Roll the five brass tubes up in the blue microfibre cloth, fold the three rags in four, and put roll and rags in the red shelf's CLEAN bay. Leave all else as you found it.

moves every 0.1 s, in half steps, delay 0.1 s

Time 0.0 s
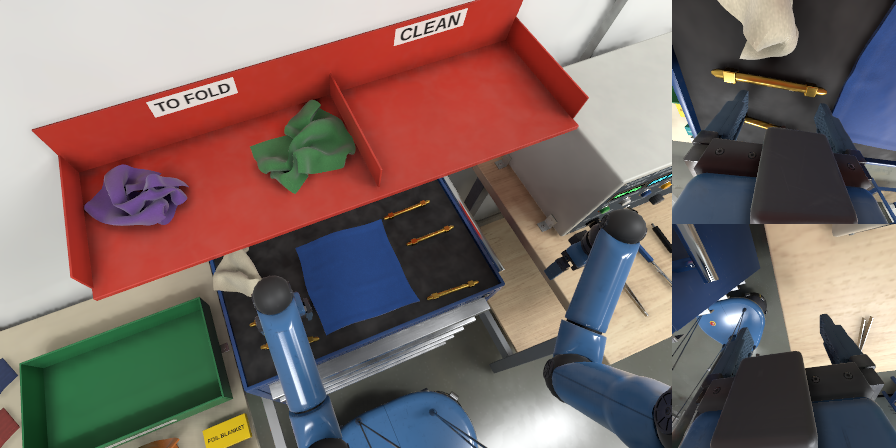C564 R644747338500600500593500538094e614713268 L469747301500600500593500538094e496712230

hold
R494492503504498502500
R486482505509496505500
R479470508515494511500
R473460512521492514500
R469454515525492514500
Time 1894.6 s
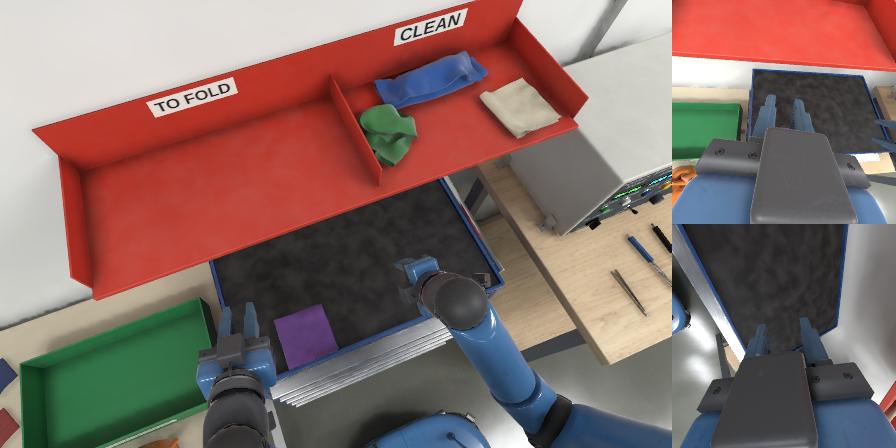C564 R534698314482587545467451581044e593697248 L462658286480551584597501523024e499698208

R487584465467500487500 L485514487498496498500
R487580465469500489500 L485512487
R489566471475498490500 L489508487498498500500
R492546479481498492500 L491506491
R497524488490500497500 L496504496498498500500
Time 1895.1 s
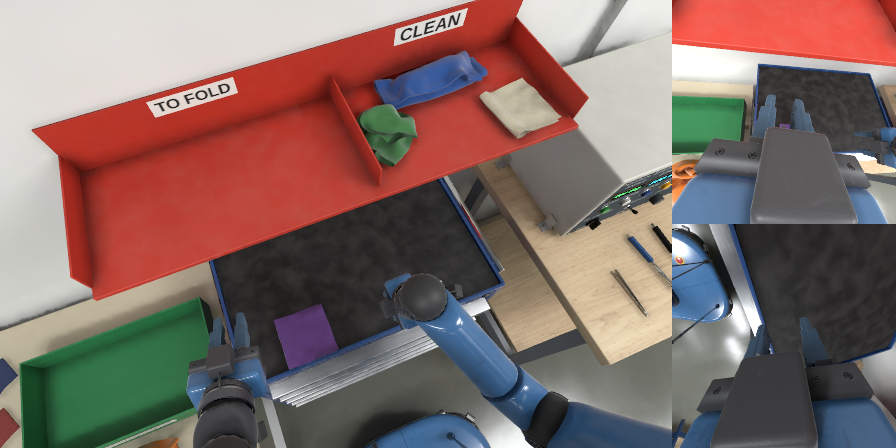C564 R530720305493598519462479590044e591696249 L458661283479552583597500525024e500699205

hold
hold
R500498500
hold
B500506500
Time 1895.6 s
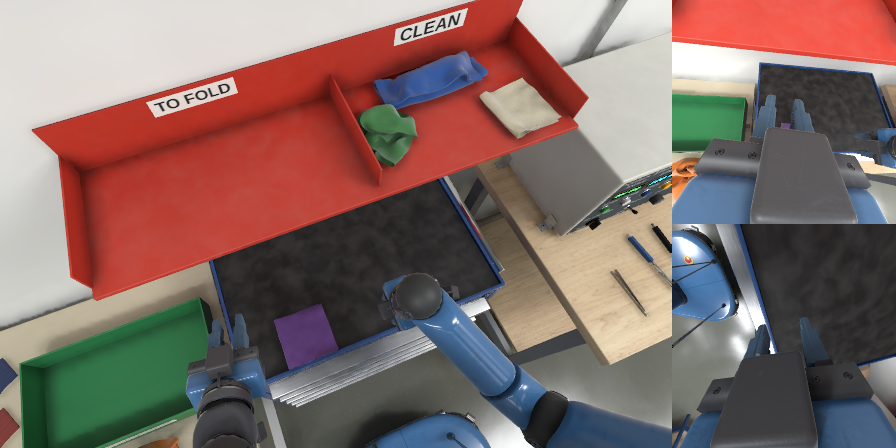C564 R530722304493598517462482591044e591696249 L458662283478553582597500526024e500699205

B500515500
B500526500
R491500495500500498500 B500534500
R490500495 B500542500
B500547500
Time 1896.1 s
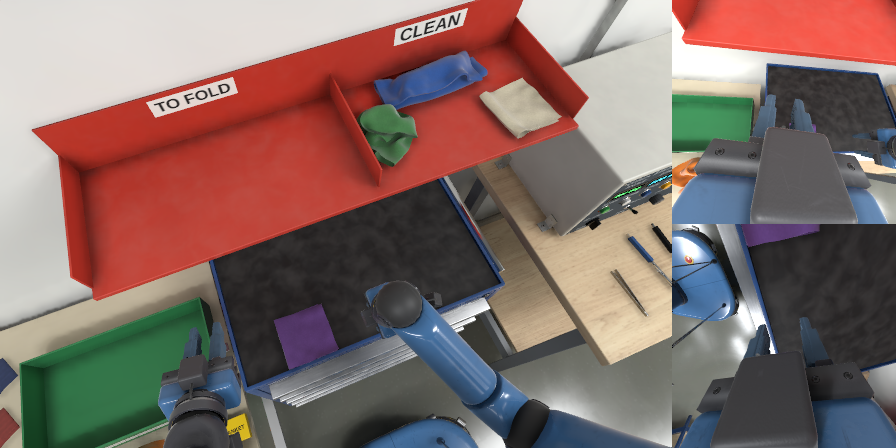C564 R519722300493598516462482591044e582696245 L447661278478553582597501526024e490699201

L496500496 B500549499
B500549499
B500547499
B500542499
B500535500
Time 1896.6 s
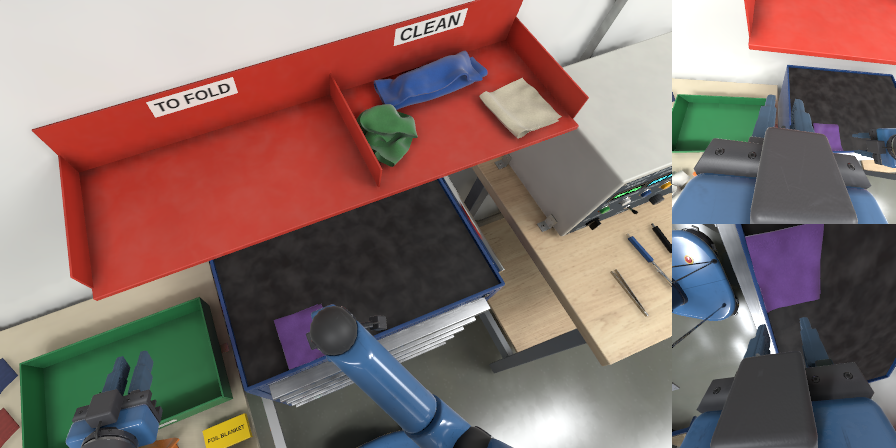C564 R493722289494598516463482591044e557696235 L421662267479553582597500525024e465699191

B500526500
B500517500
hold
hold
hold
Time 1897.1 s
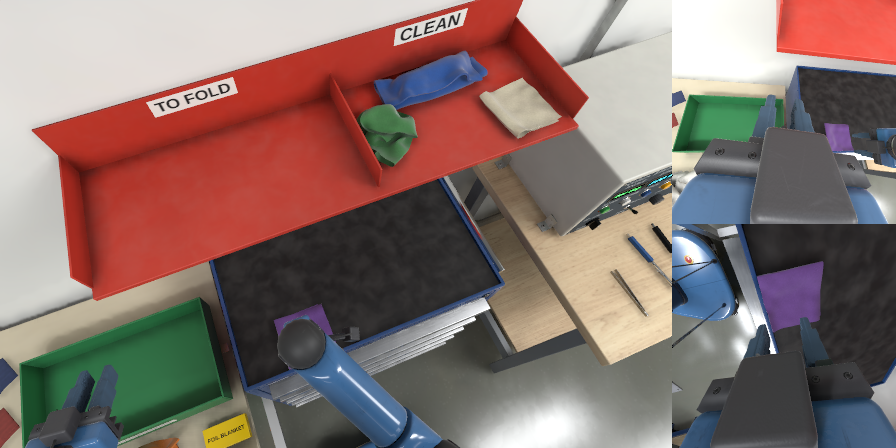C564 R483722285494598516462482591044e545696230 L411662263479553582597500525024e454699186

hold
hold
hold
hold
hold
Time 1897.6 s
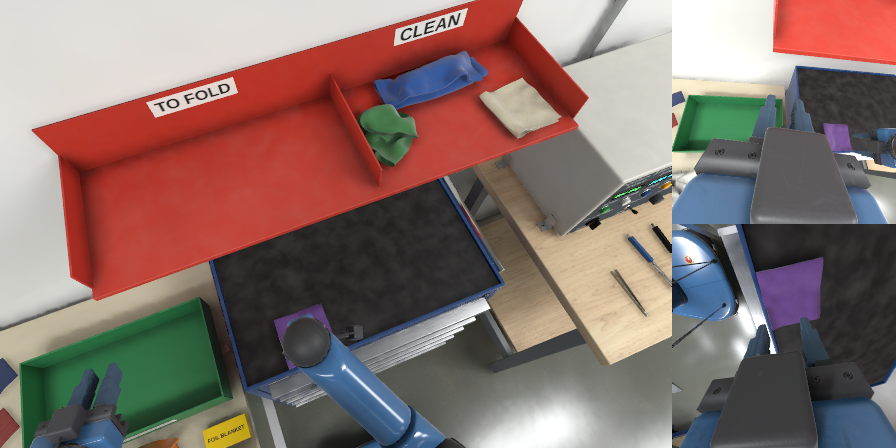C564 R484722285494598516462482591044e545696230 L412662263478553582597500525024e454699186

hold
hold
hold
R500512498498500498500
R497528494496500498500
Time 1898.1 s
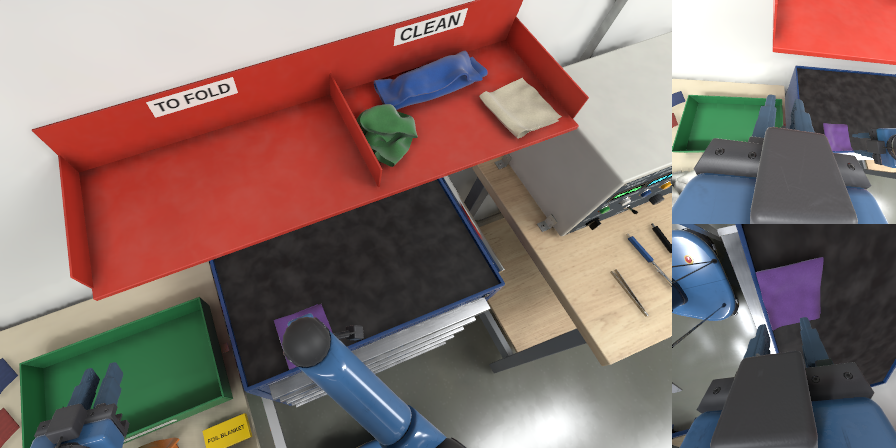C564 R485722285494598516463483591044e545696230 L413661264478553582597500525024e454699186

R499540492492500497500
R501548490490500497500
R501552492490500497500
R501554492490498497500
R501554492492498497500
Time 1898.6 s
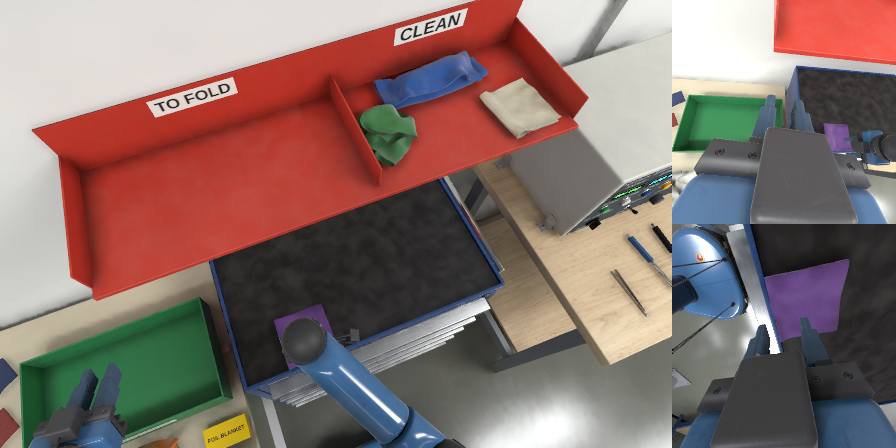C564 R484735283497600507462492592044e546696230 L412662264478553582597500525024e454699186

R501552494494500499500
R500542496
R500530498498500498500
R502516500
hold
